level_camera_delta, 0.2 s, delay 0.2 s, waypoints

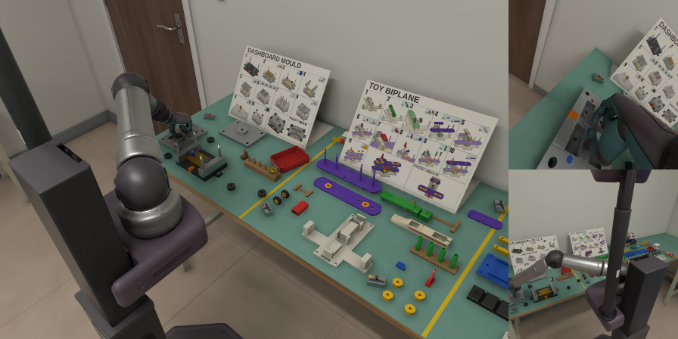R -363 927 1395, 4 100 3, 69 -5 72, 1, tips 17 34 106, 19 57 108, 6 43 68, -10 40 60, -21 40 54. Base. Camera 941, -5 63 78, 100 8 0

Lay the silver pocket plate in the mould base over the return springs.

R500497500500500500499t502521487i504480485m500500497r500501497l500501498 B500501500
